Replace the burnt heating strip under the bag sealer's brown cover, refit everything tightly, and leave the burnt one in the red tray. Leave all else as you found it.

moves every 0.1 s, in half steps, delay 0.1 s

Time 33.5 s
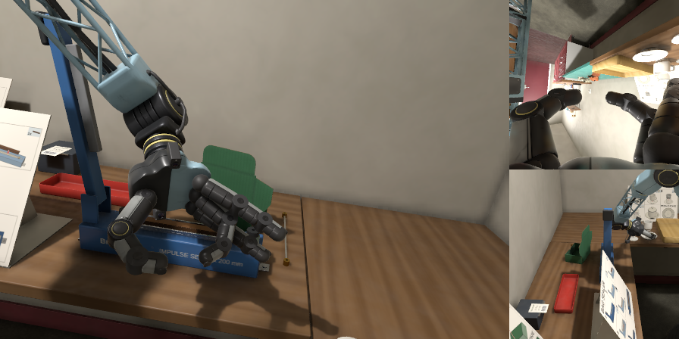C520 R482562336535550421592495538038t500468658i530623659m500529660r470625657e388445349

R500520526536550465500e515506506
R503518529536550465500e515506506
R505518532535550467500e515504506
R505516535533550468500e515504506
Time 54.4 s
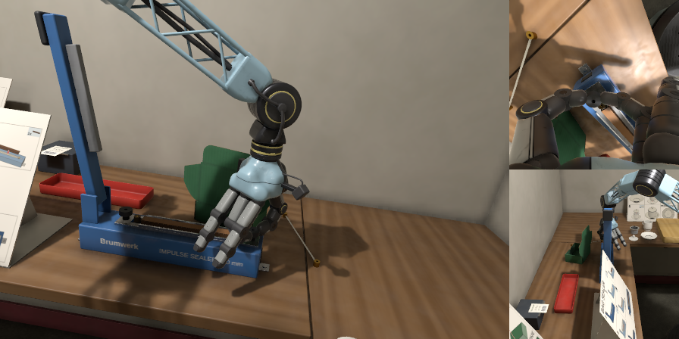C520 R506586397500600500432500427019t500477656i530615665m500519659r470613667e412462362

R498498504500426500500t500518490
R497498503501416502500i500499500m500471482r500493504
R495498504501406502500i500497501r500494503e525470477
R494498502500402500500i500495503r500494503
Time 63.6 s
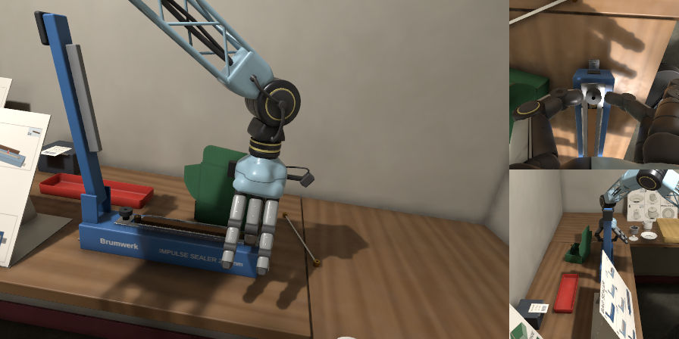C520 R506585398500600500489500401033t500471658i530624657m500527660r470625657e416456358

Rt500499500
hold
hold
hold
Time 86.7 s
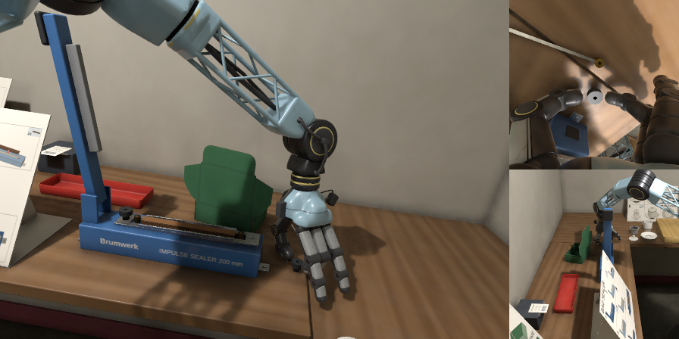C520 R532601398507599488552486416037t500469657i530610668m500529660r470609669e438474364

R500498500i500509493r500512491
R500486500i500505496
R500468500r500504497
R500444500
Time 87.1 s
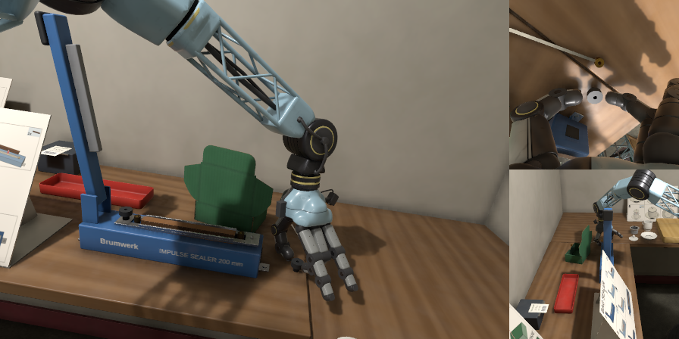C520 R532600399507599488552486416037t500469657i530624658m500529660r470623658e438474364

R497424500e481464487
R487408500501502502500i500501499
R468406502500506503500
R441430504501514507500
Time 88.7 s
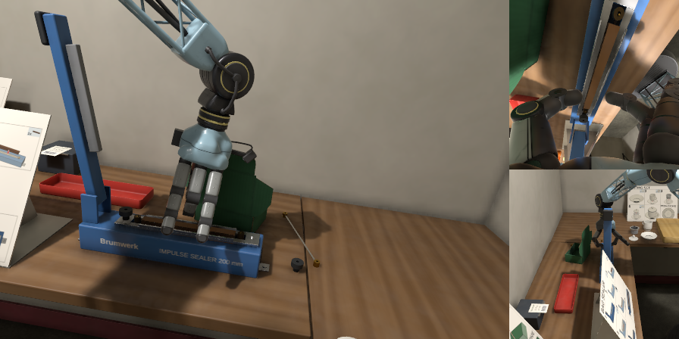C520 R468575403481598497509498400037t500469657i530623659m500529660r470625657e402445351

R395500507503522513500e458480477
R409502505502520512500
R423504503502514509500
R444508504499508506500
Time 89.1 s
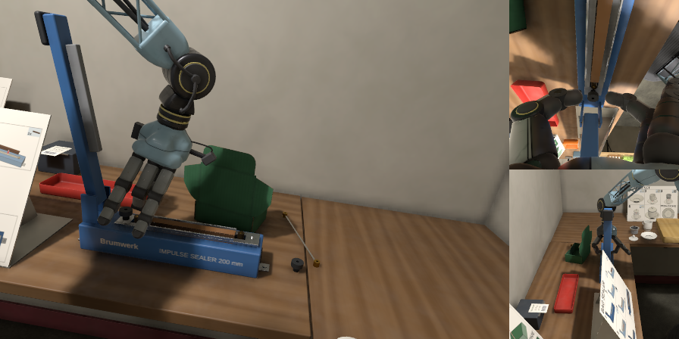C520 R446575404473596502493500400037t500469657i530623659m500529660r470625657e393441346

R461510503
R480508501
R494504499501500502500
hold
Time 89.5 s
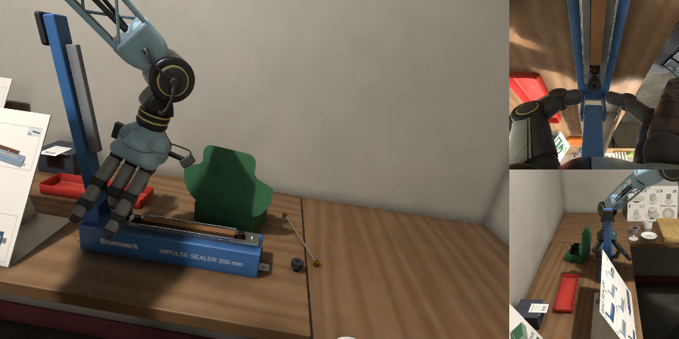C520 R437577405471596502489499401037t500469657i530623659m500529660r470625657e389440344

hold
hold
R500512500
R502524499
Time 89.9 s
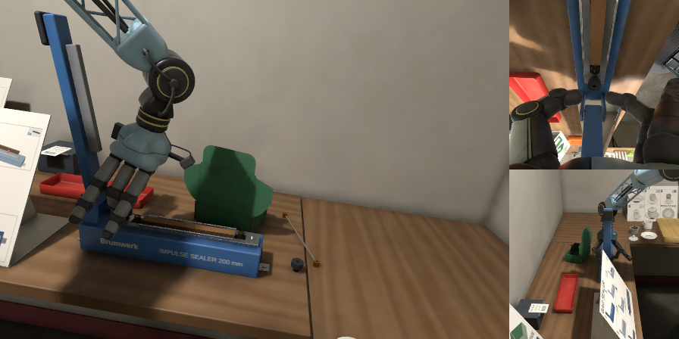C520 R438577405471596503489500401037t500469657i530623659m500529660r470625657e390439344

R502530499499498498500
R503526500
R501522502
R500518500
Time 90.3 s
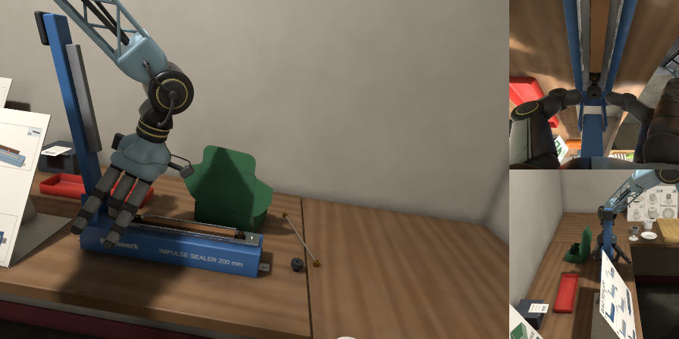C520 R438583405471596502490499400037t500469657i530623659m500529660r470625657e390442347

R500512497
hold
R500500500
hold
hold
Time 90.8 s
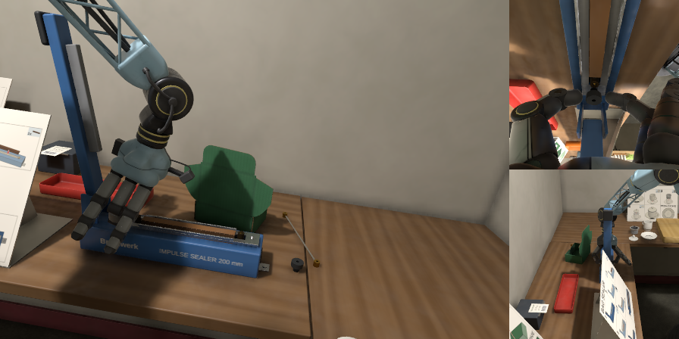C520 R438585405471596502490499400037t500469657i530623659m500529660r470625657e391444348

hold
hold
R490500503503500500500t500501500i500502498m500498499
R478498508t500503499i500499500m500494498r500498502
R476498522t500501500i500502498m500498499r500499500
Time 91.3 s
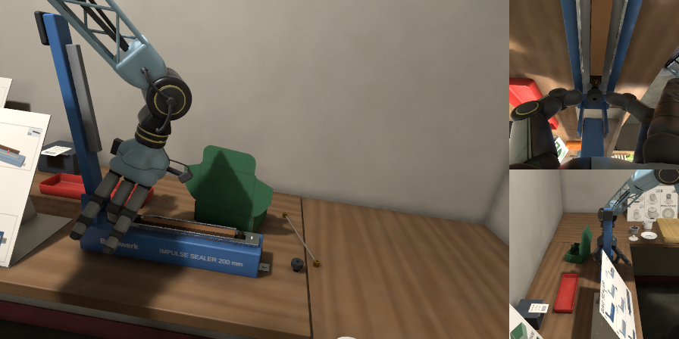C520 R436585405471596503490501400035t500469657i530622659m500528660r470625657e390443348

R487500531i500504496m500501501r500500499e486516511
R511502520i500505496r500502498
R532500502i500505496r500505496
R550500498m500495499
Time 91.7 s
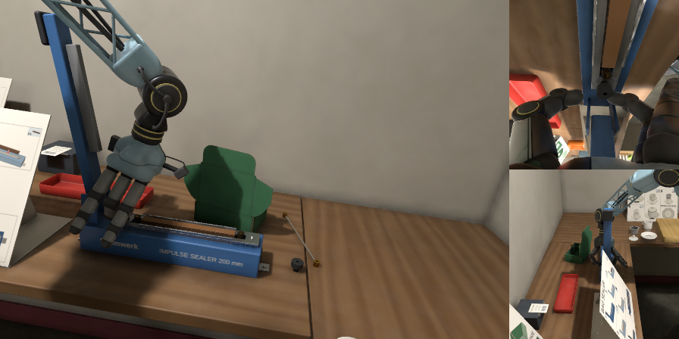C520 R435585409471596503490500400040t500470657i530622659m500533661r470621661e388445349

R552502497m500492498r500503497
R530502473m500489497
R503498446m500490498
R478496456m500498500
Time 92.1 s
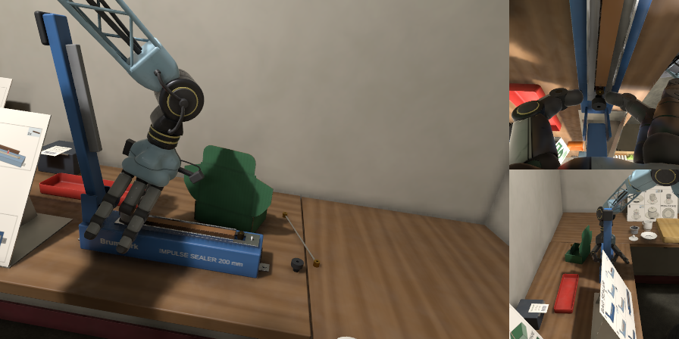C520 R442586405471596503490501400034t500470657i530623658m500527660r470624657e393445350

R463498489m500502500
R453502502t500502500
R451502503m500502500e469498494
R470500527t500504499e478514510
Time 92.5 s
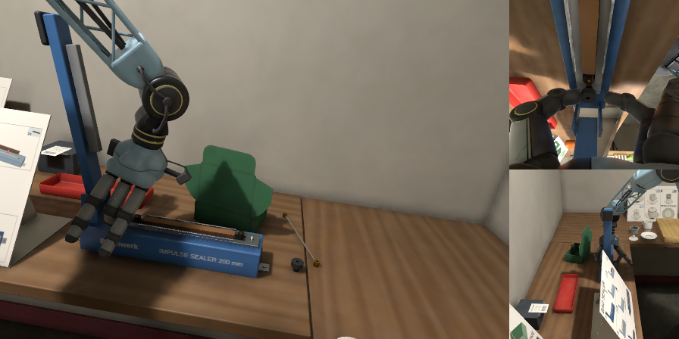C520 R435585402471596504490501401037t500467658i530623658m500527660r470625657e390441346

R496502552t500505499
R521502542t500502499
R539500510
R550498498
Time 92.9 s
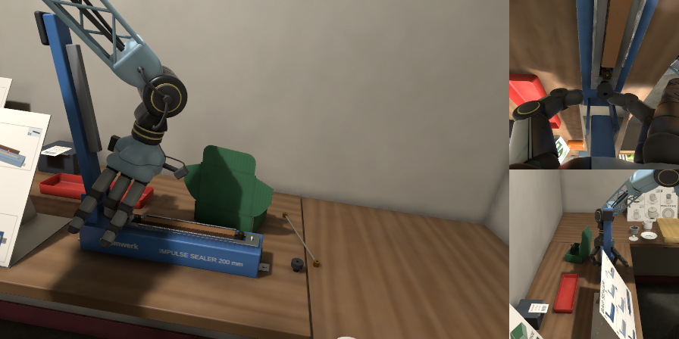C520 R435585409471596503490500400039t500471657i530623658m500533661r470625657e388445349

R552502497t500499500m500492498
R530502473m500490498
R503498446t500499501m500491498
R478496456m500498500
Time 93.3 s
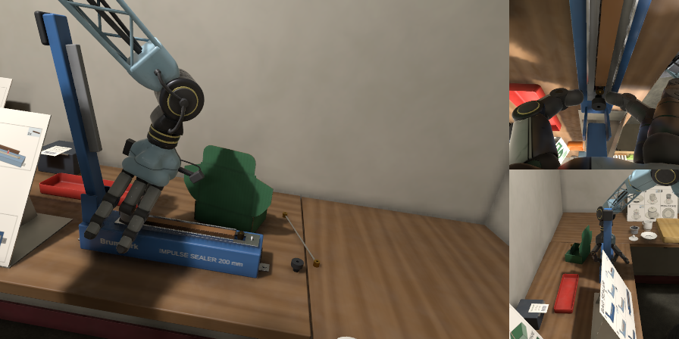C520 R442585405471596503490500400033t500470657i530623658m500527660r470625657e393445350

R463498489m500501500
R451502503e468498492
R451500503t500503499
R470502527t500505498m500501500
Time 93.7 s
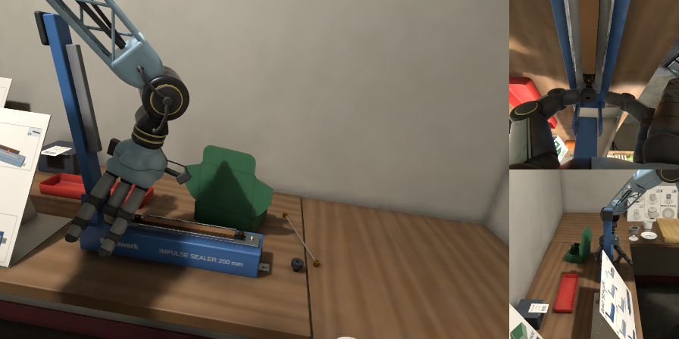C520 R435585402471596504490501401037t500467659i530623658m500527660r470625657e390441346

R496502552
R521502542t500502499
R537500511
R550498498
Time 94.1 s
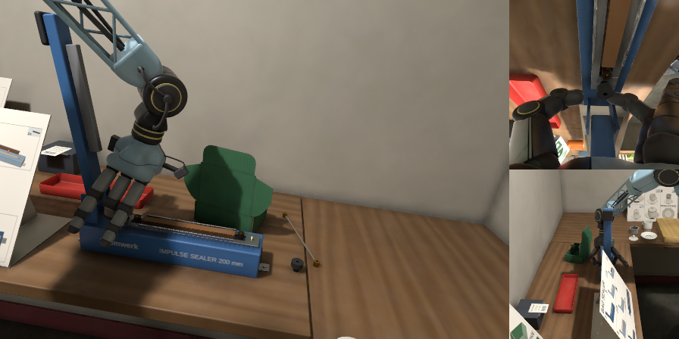C520 R435585409471596503490500400039t500471657i530623658m500533661r470625657e388445349

R553500499t500499501m500492498
R530500473m500490497
R502500445m500491497e499480483
R478498456m500498499
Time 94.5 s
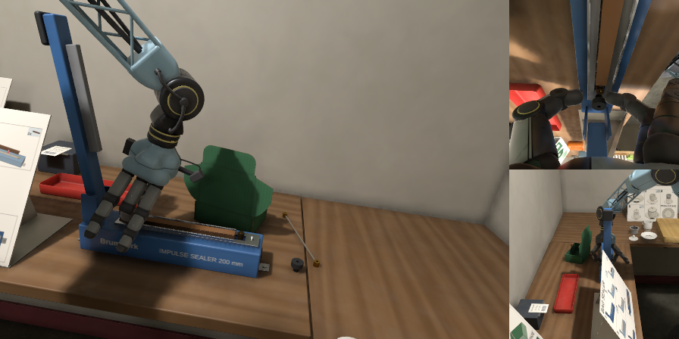C520 R442585405471596503490500400034t500470658i530623658m500527660r470625657e393445350

R463498489m500501501
R453502502t500502499m500502501
R453500502t500503499
R472500525t500505498
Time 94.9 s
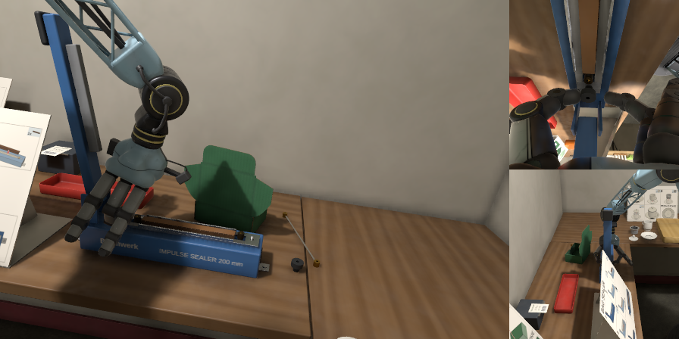C520 R435585402471596504490501401037t500466659i530623658m500527660r470625657e390441346

R494500553t500505498
R522502544t500502499
R537502511
R550498498
